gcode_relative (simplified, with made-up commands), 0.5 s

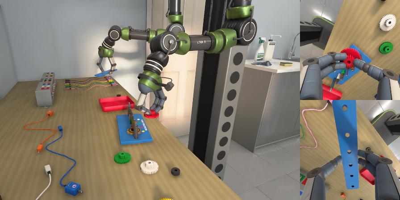R 423 -368 145, -1 1 -100, -77 64 2, 33, tips 0 -26 145, 12 25 146, -12 25 146. L 397 256 111, -8 -4 -100, 91 40 -9, 13, tips 0 15 128, 12 -15 131, -12 -15 131. Base. Camera 649 807 374, -38 -86 -33, -92 40 2

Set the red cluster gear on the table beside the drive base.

T1 G91 G1 X0.0 Y0.0 Z0.0 A0.0 B0.0 C0.0 S18.3
T2 G91 G1 X-13.4 Y35.6 Z-43.4 A0.0 B0.0 C6.1 S0.0
T2 M100 (thumb) 0.0 0.3 1.1
T2 M100 (index) 0.0 1.0 0.0
